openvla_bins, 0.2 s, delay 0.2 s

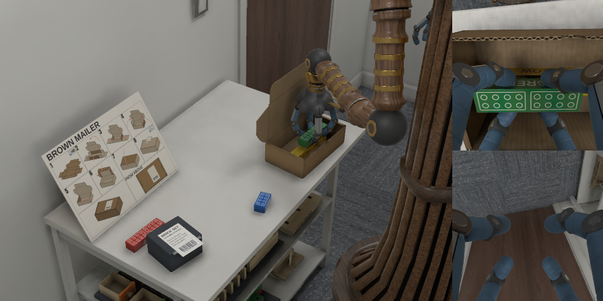R 785 -416 2666, -31 66 68, -95 -22 -21, 66, tips 0 -43 179, 43 0 179, 0 43 179, -42 0 179. L 302 -63 2376, 2 80 60, 9 60 -80, 52, tips 0 37 177, 35 1 178, -1 -35 178, -34 0 178. Base. Camera 1445, -1 -80 -60

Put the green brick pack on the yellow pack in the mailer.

128 128 128 128 128 128 87 128 128 128 128 128 128 128 128 128 128 128 128 128 128 128 128 128 128 67 128 133 130 134 131 130 125 122 130 123 125 130 128 128 128
